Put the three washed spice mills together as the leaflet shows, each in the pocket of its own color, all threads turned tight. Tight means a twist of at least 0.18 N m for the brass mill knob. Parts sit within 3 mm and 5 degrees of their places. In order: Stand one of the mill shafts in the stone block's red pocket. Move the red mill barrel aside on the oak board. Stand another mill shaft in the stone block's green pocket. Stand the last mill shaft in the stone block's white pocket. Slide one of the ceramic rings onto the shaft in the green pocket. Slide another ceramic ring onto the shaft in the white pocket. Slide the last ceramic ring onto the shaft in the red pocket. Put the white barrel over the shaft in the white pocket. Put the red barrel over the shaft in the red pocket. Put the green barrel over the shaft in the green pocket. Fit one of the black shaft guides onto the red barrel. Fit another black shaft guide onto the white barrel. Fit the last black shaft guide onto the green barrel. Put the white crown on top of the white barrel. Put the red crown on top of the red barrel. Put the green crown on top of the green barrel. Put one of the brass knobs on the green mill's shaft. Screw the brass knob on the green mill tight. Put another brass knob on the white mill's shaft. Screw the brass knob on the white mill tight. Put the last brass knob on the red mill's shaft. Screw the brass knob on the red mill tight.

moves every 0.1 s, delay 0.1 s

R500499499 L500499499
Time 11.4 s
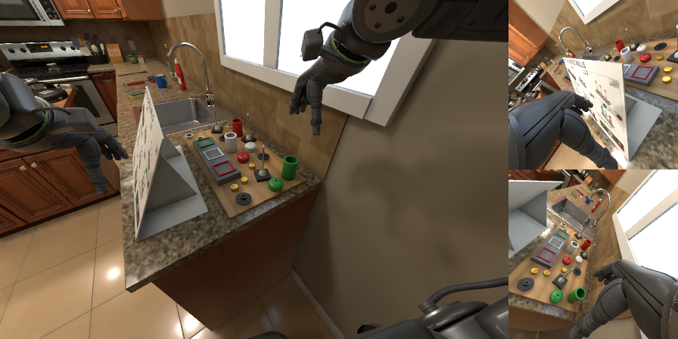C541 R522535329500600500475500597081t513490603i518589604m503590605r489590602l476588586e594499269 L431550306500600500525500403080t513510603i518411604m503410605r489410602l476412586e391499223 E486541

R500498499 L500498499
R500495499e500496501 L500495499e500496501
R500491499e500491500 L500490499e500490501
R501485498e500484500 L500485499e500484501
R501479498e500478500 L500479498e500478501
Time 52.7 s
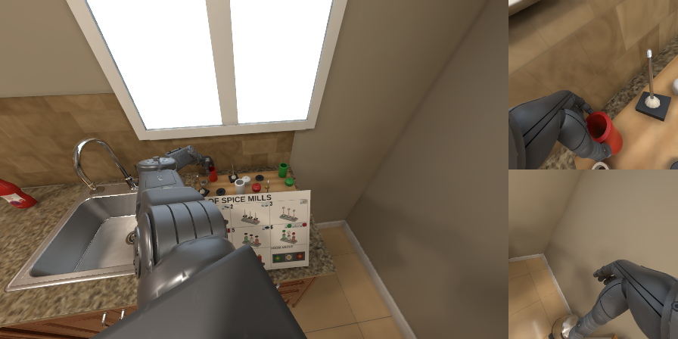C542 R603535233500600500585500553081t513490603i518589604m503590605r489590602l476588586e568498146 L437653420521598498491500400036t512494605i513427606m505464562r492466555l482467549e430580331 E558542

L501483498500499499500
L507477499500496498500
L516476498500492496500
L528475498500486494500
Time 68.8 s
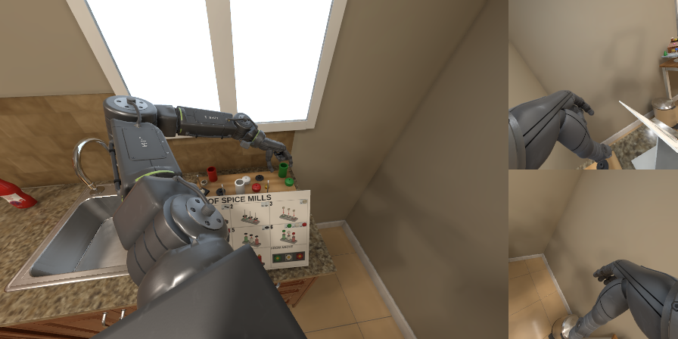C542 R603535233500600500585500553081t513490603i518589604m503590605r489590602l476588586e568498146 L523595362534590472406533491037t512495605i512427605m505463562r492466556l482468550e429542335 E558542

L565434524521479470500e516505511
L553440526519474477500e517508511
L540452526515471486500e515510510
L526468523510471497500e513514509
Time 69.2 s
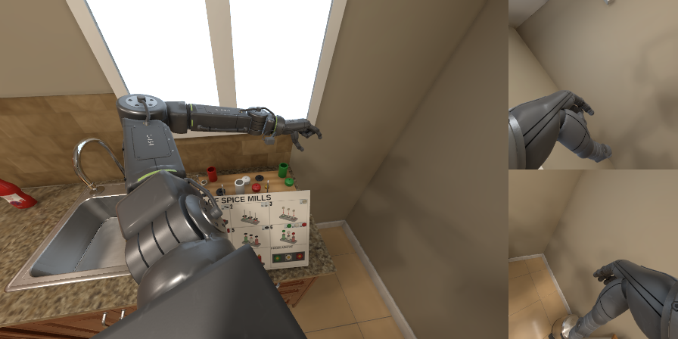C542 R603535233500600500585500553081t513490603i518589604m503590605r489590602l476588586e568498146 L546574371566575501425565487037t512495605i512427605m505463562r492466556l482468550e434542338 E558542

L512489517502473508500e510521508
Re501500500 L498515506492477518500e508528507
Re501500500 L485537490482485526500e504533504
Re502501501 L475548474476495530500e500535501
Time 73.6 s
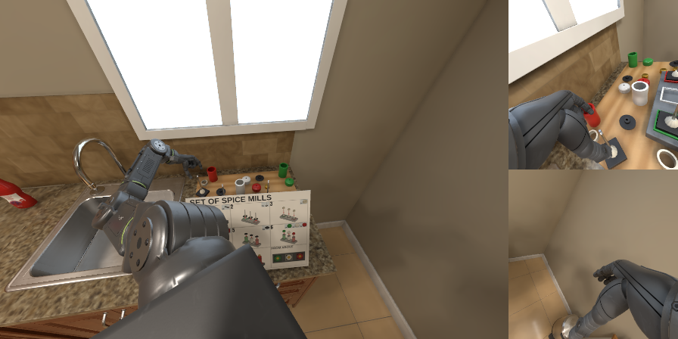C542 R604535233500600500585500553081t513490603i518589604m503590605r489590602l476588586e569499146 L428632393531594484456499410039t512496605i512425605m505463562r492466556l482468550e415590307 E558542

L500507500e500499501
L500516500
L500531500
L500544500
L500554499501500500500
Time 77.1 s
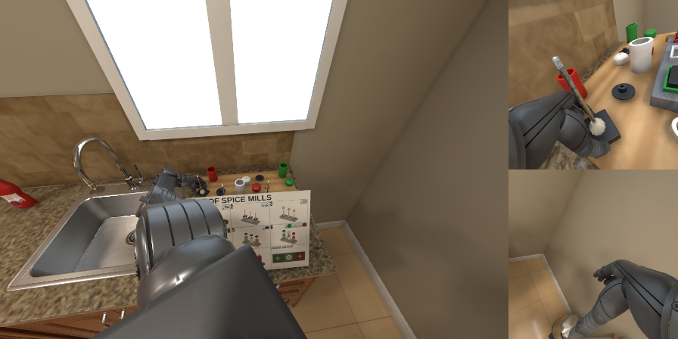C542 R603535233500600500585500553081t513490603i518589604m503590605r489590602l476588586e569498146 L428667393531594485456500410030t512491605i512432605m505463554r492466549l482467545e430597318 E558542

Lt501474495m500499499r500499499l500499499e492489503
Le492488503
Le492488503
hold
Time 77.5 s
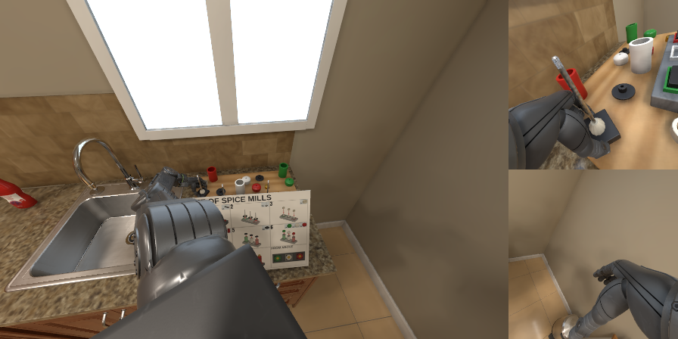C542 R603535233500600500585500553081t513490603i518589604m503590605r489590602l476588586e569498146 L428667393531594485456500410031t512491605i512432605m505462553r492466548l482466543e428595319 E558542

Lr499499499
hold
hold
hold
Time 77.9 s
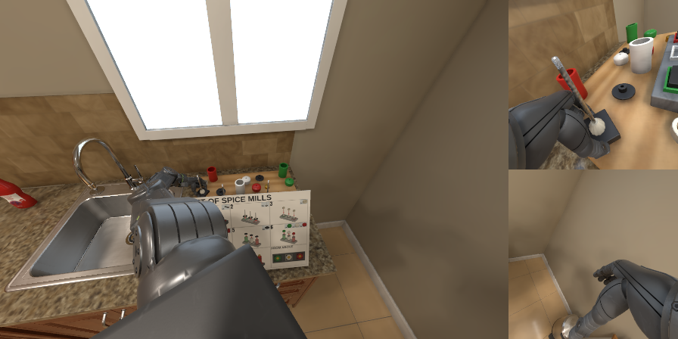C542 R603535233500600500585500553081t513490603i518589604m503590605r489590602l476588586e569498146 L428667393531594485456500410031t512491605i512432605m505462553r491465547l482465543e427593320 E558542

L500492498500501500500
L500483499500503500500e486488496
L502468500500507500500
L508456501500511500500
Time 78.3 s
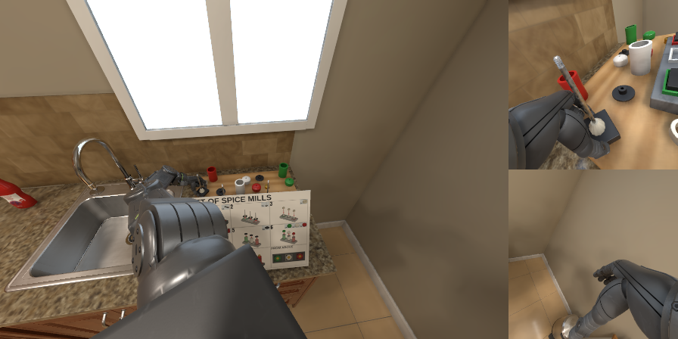C542 R603535233500600500585500553081t513490603i518589604m503590605r489590602l476588586e569498146 L428665393530594484455500411031t512491605i512432605m505462553r491465547l482465543e425591319 E558542

L521452503500515500500
L535455505500519500500
L551467508500521500500
L561479508500523499500
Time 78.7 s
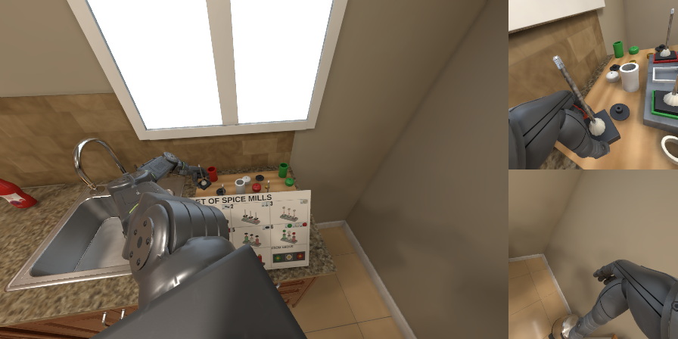C542 R604535233500600500585500553081t513490603i518589604m503590605r489590602l476588586e569498146 L435651395527594480441500420031t512491605i512432605m505462553r491465547l482465543e419583319 E558542

L567488504500523499500
L568491498500524499500e519496520
L566492488500524500500e513495514
L564493479500524500500e509494511
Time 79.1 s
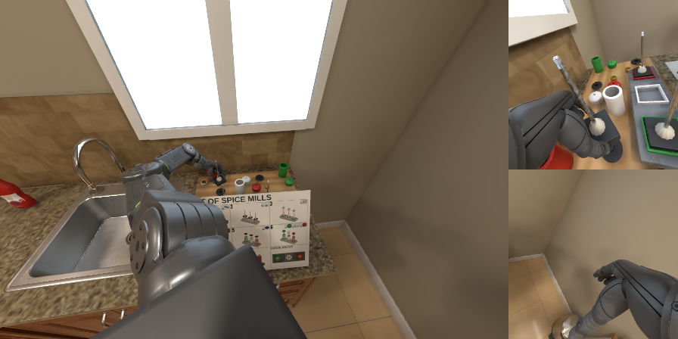C542 R603535233500600500585500553081t513490603i518589604m503590605r489590602l476588586e569498146 L455647396521594473422500437031t512491605i512432605m505462553r491465547l482465543e424581325 E558542

L561493469500524499500e504495506
L558493462500524499500
L553496457500524499500
L547501456500523499500
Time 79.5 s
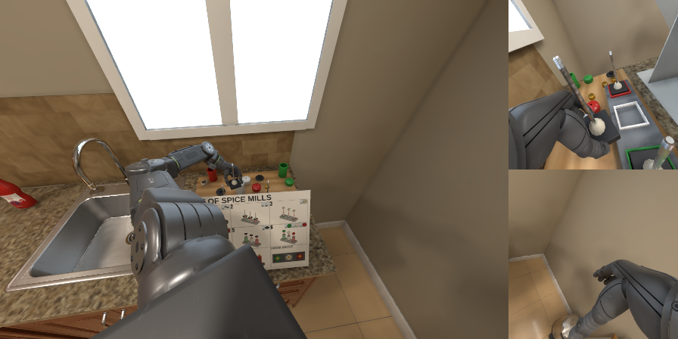C542 R603535233500600500585500553081t513490603i518589604m503590605r489590602l476588586e569498146 L475645387513594469408500460031t512491605i512432605m505462553r491465547l482465543e426579328 E558542

L537513462500521499500
L526523471500518499500
L515527482500514499500
L507524491499510499500
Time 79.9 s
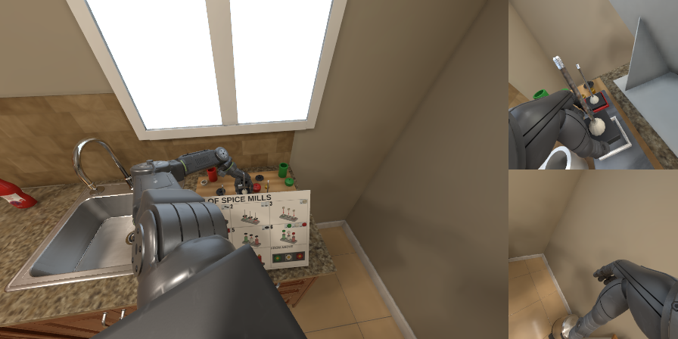C542 R603535233500600500585500553081t513490603i518589604m503590605r489590602l476588586e569498146 L486649376506594467402500482031t512491605i512432605m505462553r491465547l482465543e427581328 E558542

L503515496
hold
L500502498
hold
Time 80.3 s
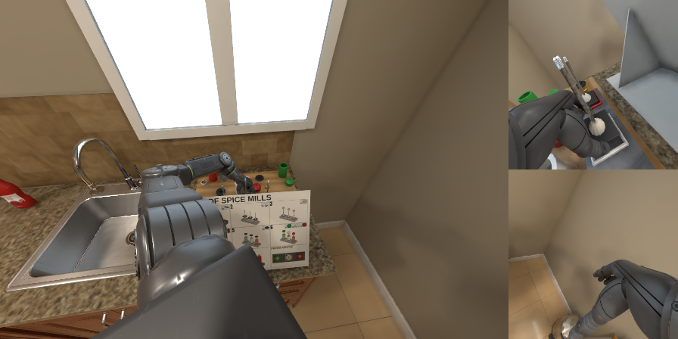C542 R603535233500600500585500553081t513490603i518589604m503590605r489590602l476588586e568498146 L487655374504594465401500489031t512491605i512432605m505462553r491465547l482465543e432585329 E558542

L499499498501500500500
hold
L500499499
hold
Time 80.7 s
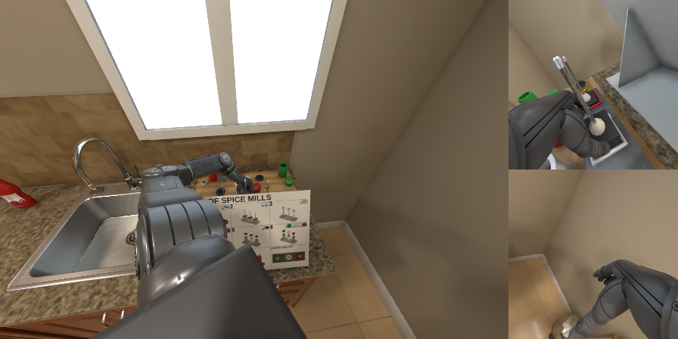C542 R603535233500600500585500553081t513490603i518589604m503590605r489590602l476588586e569498146 L487655375504594466401500489031t512491605i512432605m505462553r491465547l482465543e432585329 E558542

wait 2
Le500493504
Le500486508
Le501480511
Le501481510
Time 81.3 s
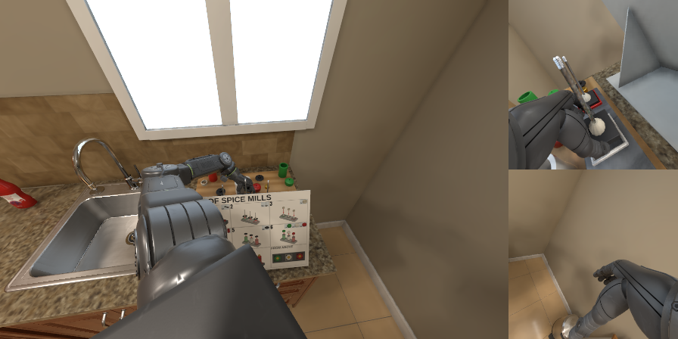C542 R603535233500600500585500553081t513490603i518589604m503590605r489590602l476588586e568498146 L487655375504594466401500489031t512491605i512432605m505462553r491465547l482465543e432584330 E558542

hold
hold
hold
hold
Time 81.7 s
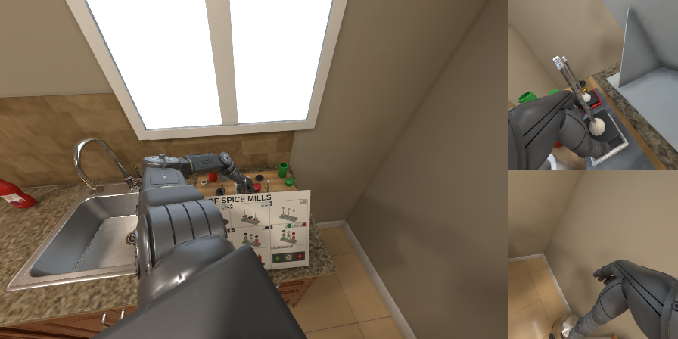C542 R603535233500600500585500553081t513490603i518589604m503590605r489590602l476588586e568498146 L487655375504594466401500489031t512491605i512432605m505462553r491465547l482465543e432579332 E558542

L499503499
L499507499499499500500
L499511499
L499511499
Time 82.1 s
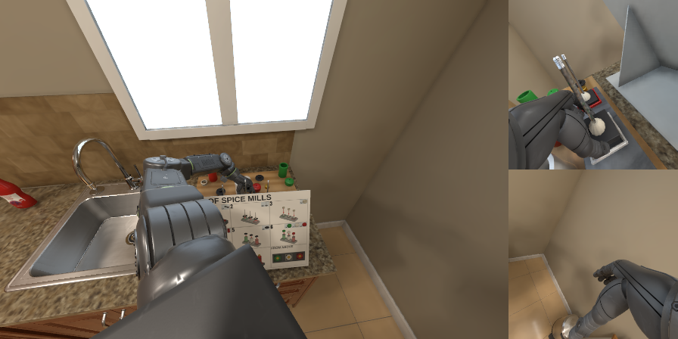C542 R603535233500600500585500553081t513490603i518589604m503590605r489590602l476588586e568498146 L487656375504594466401500488031t512491605i512432605m505462553r491465547l482465543e432580332 E558542

hold
L500503498
hold
hold
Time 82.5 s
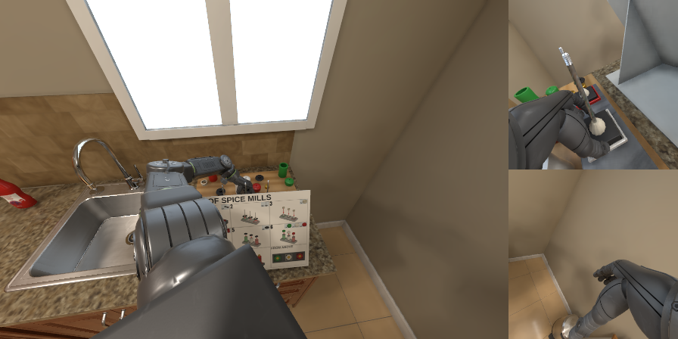C542 R603535233500600500585500553081t513490603i518589604m503590605r489590602l476588586e568498146 L487659375505594465401500488031t512491605i512432605m505462553r491465547l482465543e434583332 E558542

hold
hold
Lt501487499i502513499
Lt499500500i500501500
Lt500501500i500499500
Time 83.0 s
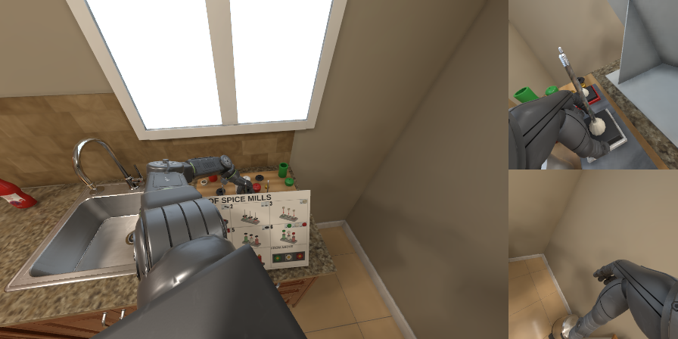C542 R603535233500600500585500553081t513490603i518589604m503590605r489590602l476588586e568498146 L487659375504594465401500488031t512491605i513432605m505462553r491465547l482465543e434583332 E558542

Lt500501500i499499500
Lt500501500i500498500
Lt500502500i500498500
Lt500503500i500496500m500501503r500500502l500500502
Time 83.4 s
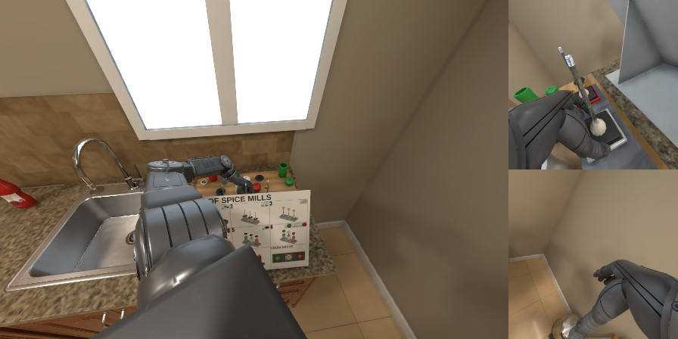C542 R603535233500600500585500553081t513490603i518589604m503590605r489590602l476588586e568498146 L487659375504594465401500488035t512493605i512430606m505462553r491465547l482465543e434583332 E558542

Li500497500m500502506r500501503l500501503
Lt501501500m500502506r501502504l501502503
Lm500500505r500501505l501501504
Lm500499504l500500503
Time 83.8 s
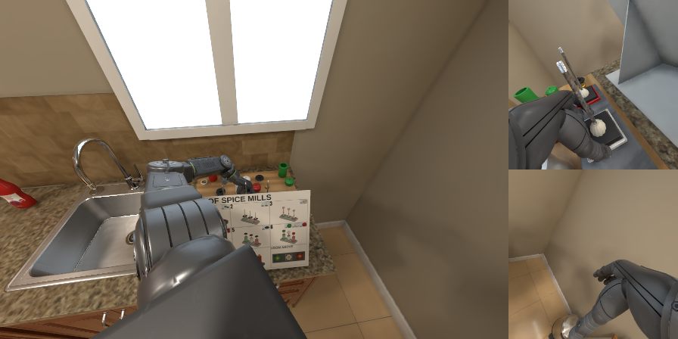C542 R603535233500600500585500553081t513490603i518589604m503590605r489590602l476588586e568498146 L487659375504594465401500488038t512496605i512426606m505464558r491466550l482467546e434583332 E558542

Ll500500503
Lm500500502r500500502
hold
L499498499
L499491499t500499500
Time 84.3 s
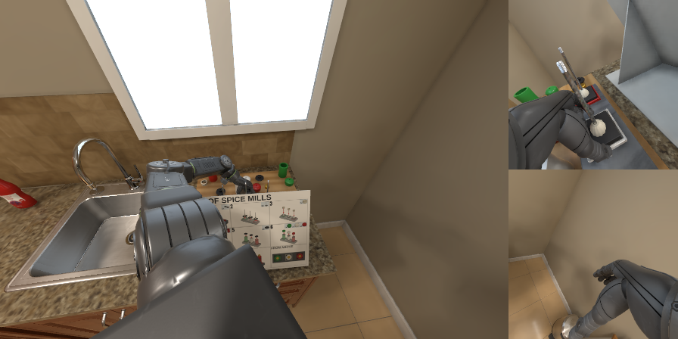C542 R603535233500600500585500553081t513490603i518589604m503590605r489590602l476588586e568498146 L487659375504594465401500488038t513496605i512426606m505463562r491466555l482467549e434583332 E558542

L497484500500499500500
L491481504500496500500
L481482509500492500500
L467484515500487500500
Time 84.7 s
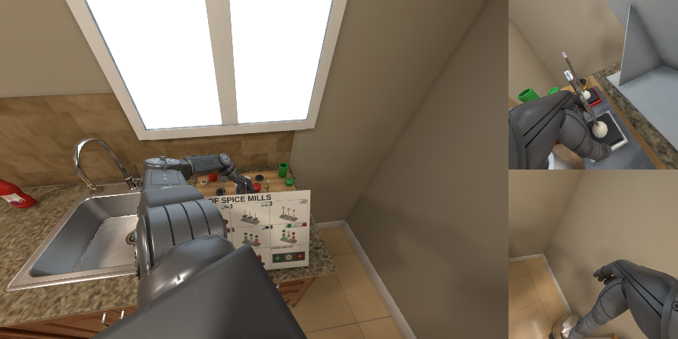C542 R603535233500600500585500553081t513490603i518589604m503590605r489590602l476588586e568498146 L486655375505594465401500487037t513495605i512426606m505463562r492466555l482467550e432580332 E558542

L455485519499482500500e482484492
L447484517499478499500e475489483
L444484512499476499500e470498474
L443484502499475500500e464506462
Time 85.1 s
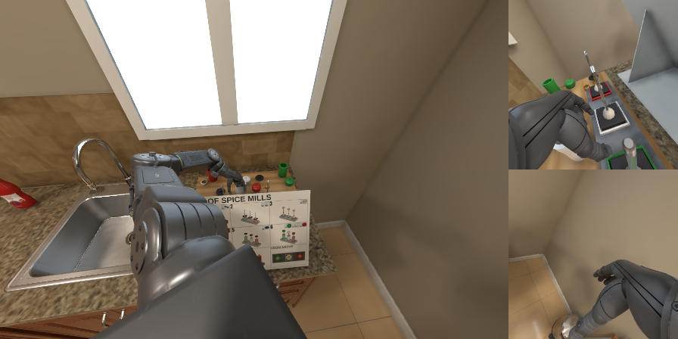C542 R603535233500600500585500553081t513490603i518589604m503590605r489590602l476588586e568498146 L475651381511593466405500470037t513495605i512426606m505463562r492466555l482467550e426575330 E558542

L443484491499474500500e460511451
L444484478499474500500e458515438
L447487468499474500500e462520429
L455498465499474500500e472525428
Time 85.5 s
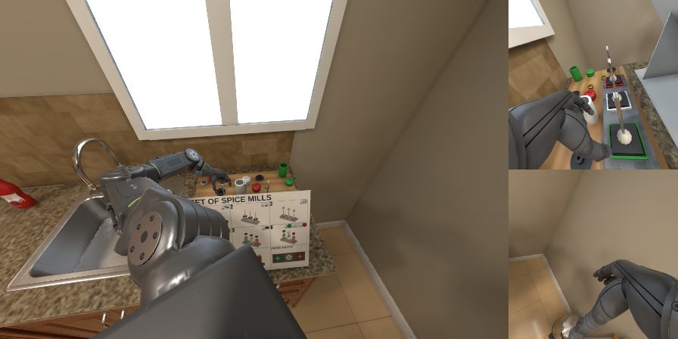C542 R603535233500600500585500553081t513490603i518589604m503590605r489590602l476588586e569498146 L458646380521593469417500445037t513495605i512426606m505463562r492466555l482467550e414578316 E558542

L464513467499474500500e485532435
L476530475499475499500e500540447
L486541484499478499500e511543461
L494540491499483499500e514536475
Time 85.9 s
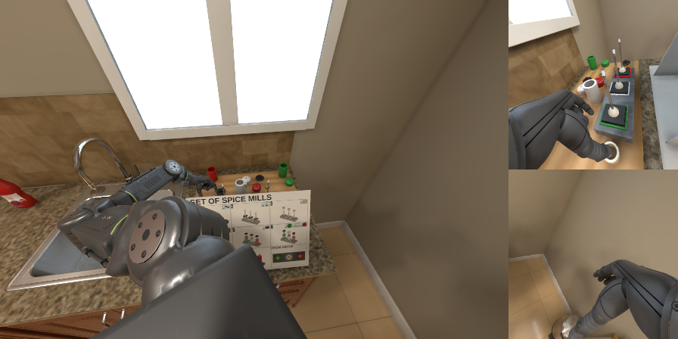C542 R603535233500600500585500553081t513490603i518589604m503590605r489590602l476588586e569498147 L445648371529592476436500424037t513495605i512426606m505463562r492466555l482467550e408587295 E558542

L499532496500488500500
L500519498500493500500
L500509499
hold
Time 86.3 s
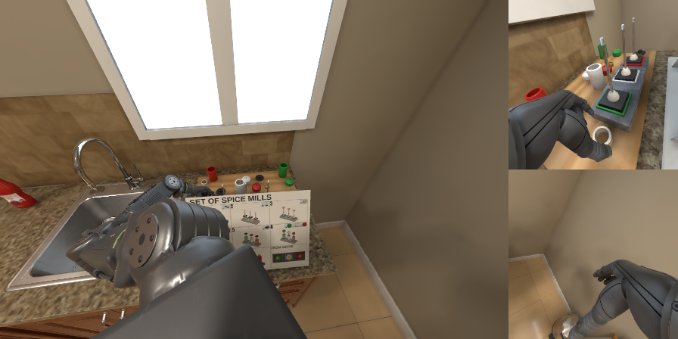C542 R603535233500600500585500553081t513490603i518589604m503590605r489590602l476588586e569498146 L444659369534592480449500414037t513495605i512426606m505463562r492466555l482467550e411596288 E558542

hold
hold
L501507499t500499500i500502500
L501515499t500497500i500504500
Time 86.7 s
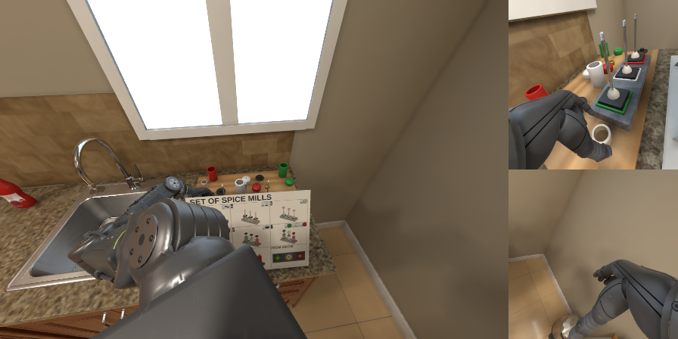C542 R603535233500600500585500553081t513490603i518589604m503590605r489590602l476588586e569498147 L444660369534592480450500414037t513495605i512426606m505463562r492466555l482467550e412597288 E558542

L501520499
L500520499t500497500i500504500
L500514499t500497500i500504500
L500508499t500497500i500503500
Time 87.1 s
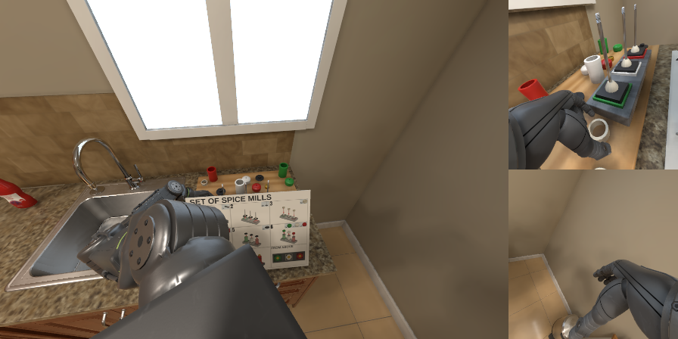C542 R603535233500600500585500553081t513490603i518589604m503590605r489590602l476588586e569498147 L444666369534592480450500414032t513492605i512431606m505463562r492466555l482467550e414600289 E558542

Lt500501500i500501500
Lt500494499i501507499m500500499
Lt500499500i500500499m501500500
Lt500494499i500505499m500500499
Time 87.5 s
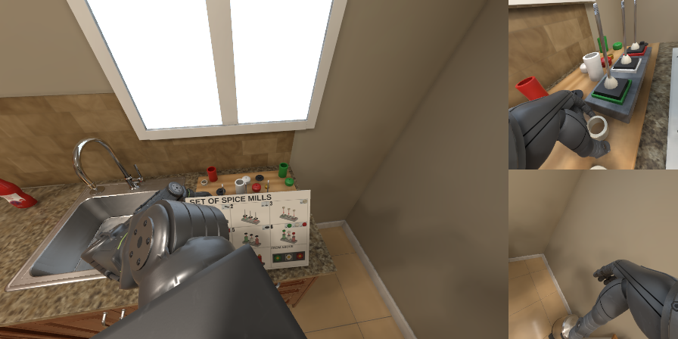C542 R603535233500600500585500553081t513490603i518589604m503590605r489590602l476588586e569498147 L444667369534592480450500414026t513488604i513436605m505463562r492466555l482467550e415601290 E558542

Lt500497500i500504500m500500501
Lt500495500i500504501
Li500503501
Lt499500500i500499500
Lt500495499i501506499m500500499
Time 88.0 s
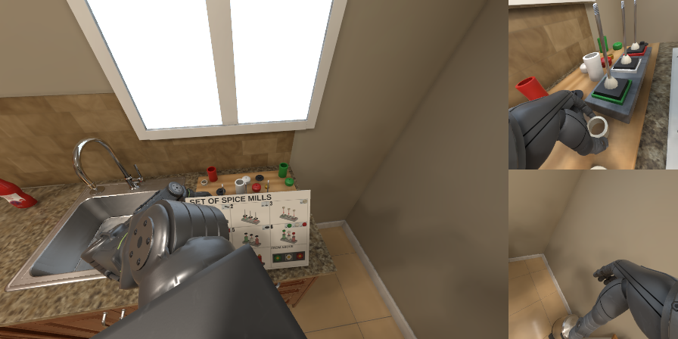C542 R603535233500600500585500553081t513490603i518589604m503590605r489590602l476588586e569498147 L444667369534592480450500414021t513484605i513439606m505464563r492466555l482467550e415601290 E558542

Lt500489498i501512497m500500497r500500498l500500498
Lt501486497i501515496l501500498
Li501513497m500500497r500500497
Lt502485497i502514497m500500497l501499498
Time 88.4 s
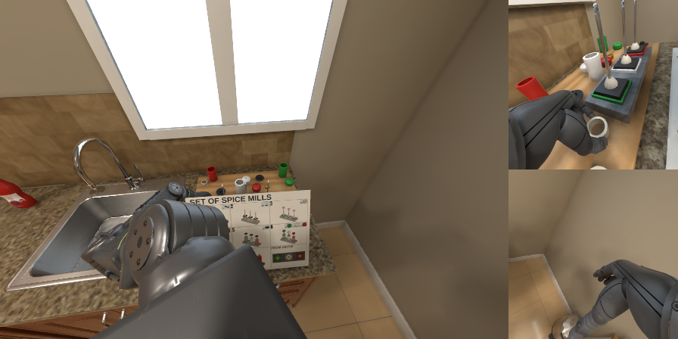C542 R603535233500600500585500553081t513490603i518589604m503590605r489590602l476588586e569498147 L444667369534592480450500414018t513483604i512441605m505463560r492466553l482467548e415601290 E558542

Lt501485497r500500498
Lm500500497r500500498l500500498
Lr500500498l500500498
hold
Lm500500498r500499498l500499498
L500498499
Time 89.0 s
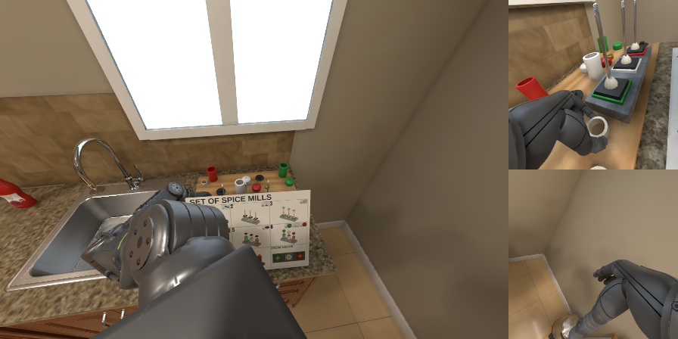C542 R603535233500600500585500553081t513490603i518589604m503590605r489590602l476588586e569498147 L444667369534592480450500414018t513483604i513441605m505463556r492466550l482466545e415601290 E558542

L500491499
L500481499m500499498r500499498l500499499
L500465499
L501450499500501500500
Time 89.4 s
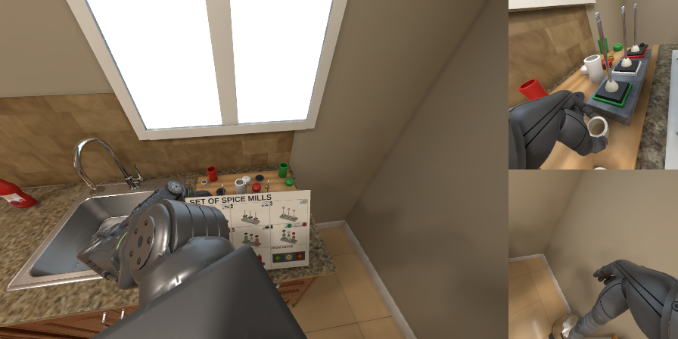C542 R603535233500600500585500553081t513490603i518589604m503590605r489590602l476588586e569498146 L444664369534592480450500414019t513483604i513441605m505463553r492465548l482465543e414600289 E558542

L504438500500502500500e486482492
L509433500500504500500e492490494
L516431502500506500500e495492500
L523433503500509500500e495488510
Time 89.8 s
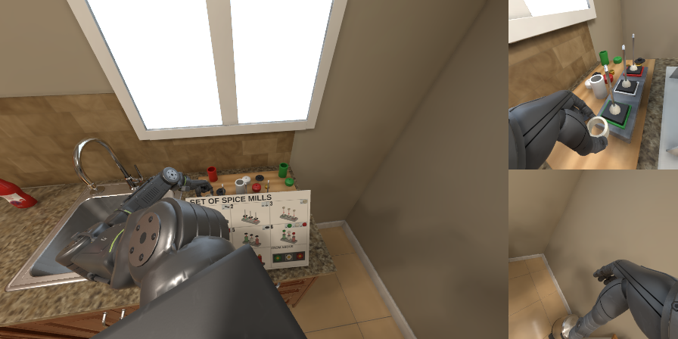C542 R603535233500600500585500553081t513490603i518589604m503590605r489590602l476588586e569498147 L445646369533592480448500415019t513483604i513441605m505462553r492465547l482465543e410594287 E558542

L531438505500512499500e495483520
L537445505500515499500
L537458505500515499500
L532473504499514500500
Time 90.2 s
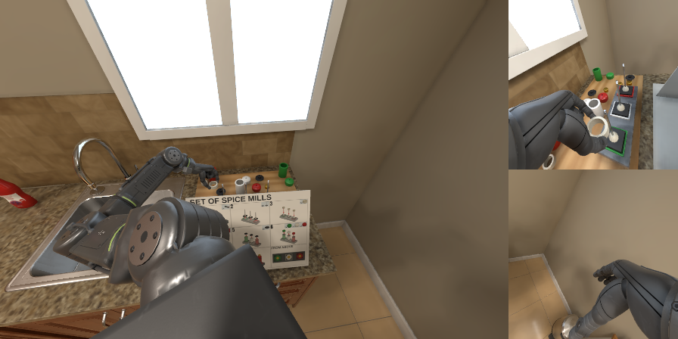C542 R603535233500600500585500553081t513490603i518589604m503590605r489590602l476588586e569498147 L455626371530592476437500422019t513483604i513441605m505462553r492465547l482465543e408590291 E558542

L523490503500510500500
L514503502
L507508500
L502506499500501499500
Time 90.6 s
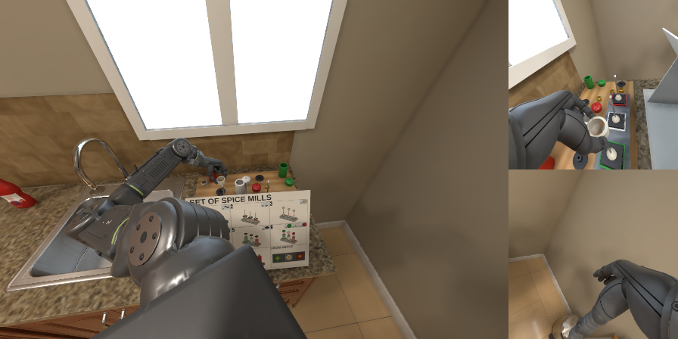C542 R603535233500600500585500553081t513490603i518589604m503590605r489590602l476588586e569498146 L462623372527592472429500429019t513483604i513441605m505462553r492465547l482465543e409587298 E558542

hold
hold
hold
L500506498
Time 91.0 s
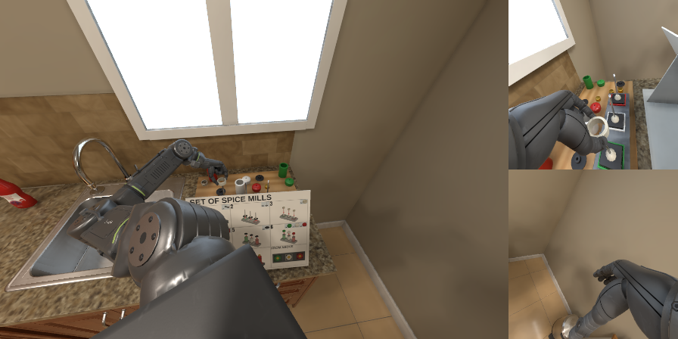C542 R603535233500600500585500553081t513490603i518589604m503590605r489590602l476588586e569498146 L462624372528592472429500430019t513483604i513441605m505462553r492465547l482465543e410588299 E558542

L500514498501500501500
L500527498
L500538499
L500546499
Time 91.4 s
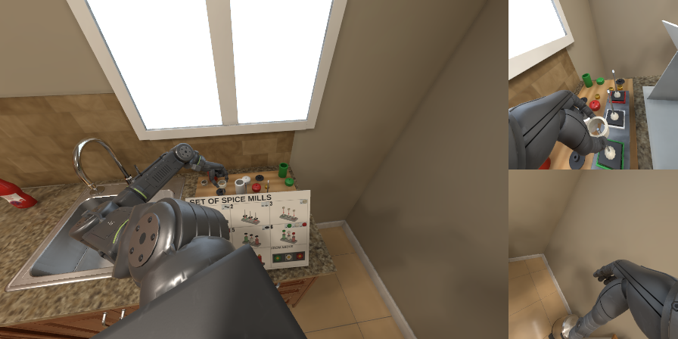C542 R603535233500600500585500553081t513490603i518589604m503590605r489590602l476588586e569498146 L462630371527592473429500430019t513483604i513441605m505462553r492465547l482465543e410589298 E558542

L500550499
L500549498
L500546498e511515500
L500537498
